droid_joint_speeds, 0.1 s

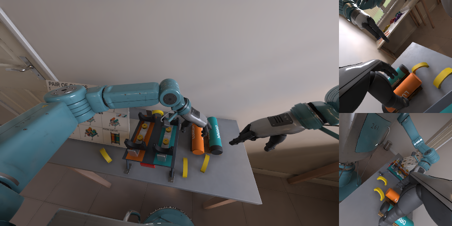R joints 72 72 -56 126 110 -71 -37, 371 -221 992, 0 0 -100, 6 100 0, 63, tips 15 -6 125, 15 100 126, 6 44 74. L joints 86 20 -85 100 82 -56 -15, 447 -52 922, 10 0 -100, 1 100 0, 67, tips 15 -6 124, 23 -88 126, 6 -88 125. Torso joints 273. Base. Head 8 47. Camera 161 11 1328, 68 10 -73, 14 -99 0

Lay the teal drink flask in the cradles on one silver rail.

[0.00, 0.00, 0.00, 0.00, 0.00, 0.00, 0.00, 0.35, 0.000, 0.000, 0.000, 0.000, 0.000, 0.000, 0.000, 0.000, 0.000, -0.09, -0.74, 0.00, -1.04, 0.06, 0.07, -0.37, 0.31, 0.000, 0.000, 0.000, 0.000, 0.000, 0.000, 0.000, 0.000, 0.000, 0.000, 0.000, 0.000, 0.00, 0.00, 0.00]
